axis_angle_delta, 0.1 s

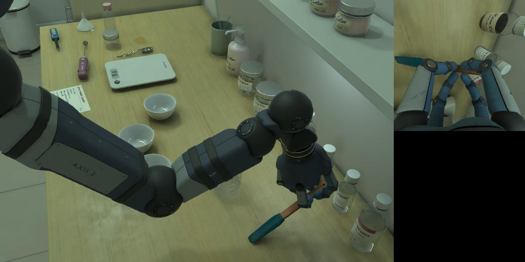R 525 -39 97, 34 -3 -94, 73 -62 28, 17, tips 0 -17 144, 16 -2 144, -2 16 144, -14 0 143. Base. Camera 137 -450 723, 24 71 -66, 95 -31 0

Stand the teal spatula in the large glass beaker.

position: -1.2 0.4 1.9; rotation: -0.06 -1.00 0.00 8.0; gripper: 1.5; thumb: 0.0 0.0 0.0; index: -0.3 0.2 -0.1; middle: 0.2 -0.2 -0.1; ring: 0.0 -0.1 0.0
base: 0.0 0.0 0.0
